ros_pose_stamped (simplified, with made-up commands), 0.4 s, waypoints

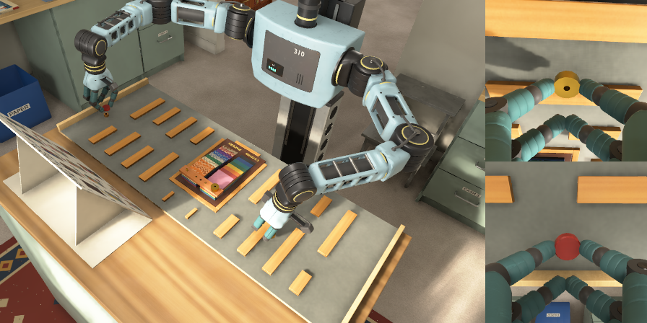R 514 -446 78, 0 -8 -100, 100 1 0, 18, tips 18 -16 131, 19 19 131, -19 6 127, -19 -7 127. L 533 244 47, 1 -24 -97, 100 4 0, 18, tips 19 18 131, 19 -17 131, -19 -7 127, -19 6 127. Base. Camera 1045 509 862, -58 -40 -71, -62 78 6
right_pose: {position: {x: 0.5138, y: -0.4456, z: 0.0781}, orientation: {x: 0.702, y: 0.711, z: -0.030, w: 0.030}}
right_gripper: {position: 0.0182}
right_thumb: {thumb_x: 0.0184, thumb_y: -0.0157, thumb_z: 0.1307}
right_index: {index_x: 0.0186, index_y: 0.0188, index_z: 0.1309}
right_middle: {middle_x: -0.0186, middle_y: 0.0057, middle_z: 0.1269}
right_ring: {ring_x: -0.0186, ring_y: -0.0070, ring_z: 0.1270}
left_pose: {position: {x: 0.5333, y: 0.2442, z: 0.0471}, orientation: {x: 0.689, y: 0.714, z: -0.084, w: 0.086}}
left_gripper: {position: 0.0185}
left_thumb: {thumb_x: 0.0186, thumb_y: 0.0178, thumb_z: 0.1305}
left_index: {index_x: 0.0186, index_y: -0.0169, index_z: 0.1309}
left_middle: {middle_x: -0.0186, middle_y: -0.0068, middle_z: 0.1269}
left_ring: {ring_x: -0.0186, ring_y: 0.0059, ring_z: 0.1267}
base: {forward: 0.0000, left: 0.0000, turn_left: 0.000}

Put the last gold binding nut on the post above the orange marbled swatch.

right_pose: {position: {x: 0.5137, y: -0.4455, z: 0.0782}, orientation: {x: 0.702, y: 0.711, z: -0.030, w: 0.029}}
right_gripper: {position: 0.0035}
right_thumb: {thumb_x: 0.0184, thumb_y: -0.0052, thumb_z: 0.1269}
right_index: {index_x: 0.0186, index_y: 0.0018, index_z: 0.1246}
right_middle: {middle_x: -0.0186, middle_y: 0.0014, middle_z: 0.1252}
right_ring: {ring_x: -0.0186, ring_y: -0.0032, ring_z: 0.1251}
left_pose: {position: {x: 0.5336, y: 0.2423, z: 0.0705}, orientation: {x: 0.689, y: 0.715, z: -0.085, w: 0.086}}
left_gripper: {position: 0.0036}
left_thumb: {thumb_x: 0.0186, thumb_y: 0.0072, thumb_z: 0.1271}
left_index: {index_x: 0.0186, index_y: 0.0000, index_z: 0.1246}
left_middle: {middle_x: -0.0186, middle_y: -0.0021, middle_z: 0.1246}
left_ring: {ring_x: -0.0186, ring_y: 0.0014, ring_z: 0.1247}
